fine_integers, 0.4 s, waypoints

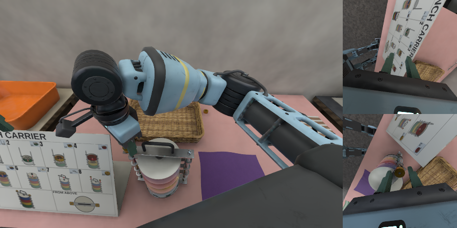R 385 30 1045, -1 1 -100, 87 49 0, 42. L 439 279 1131, 0 0 -100, 97 -25 0, 32. Base. Head -18 46. Camera 162 -25 1370, 66 -22 -72, -31 -95 0
38520,3030,104483,-15802,-27026,-121,4239,43948,27922,113139,-24782,-19297,51,3235,0,0,0,-3158,8002

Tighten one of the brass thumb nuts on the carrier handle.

38522,3029,104490,-15872,-26987,-122,3638,43950,27918,113139,-24782,-19298,51,3235,6,-14,0,-3158,8002
